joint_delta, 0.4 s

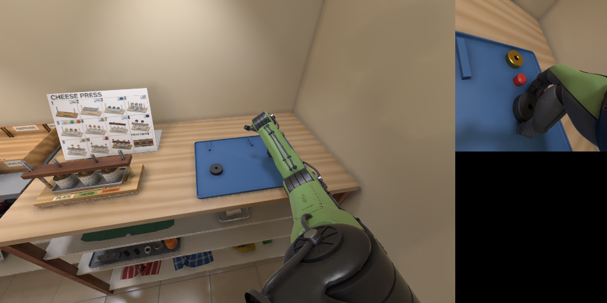R joints 32 45 67 -95 49, 475 -619 885, -24 -5 -97, 21 -98 0, 66, tips 15 6 125, 23 87 126, 6 87 126, -10 40 66. Torso joints 668. Base. Head -38 41. Camera 117 -52 1431, 59 -46 -66, -61 -79 0

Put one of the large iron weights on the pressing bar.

R500500500500500487t500507500i500494500m500490499r500500500 B500500500 E501500
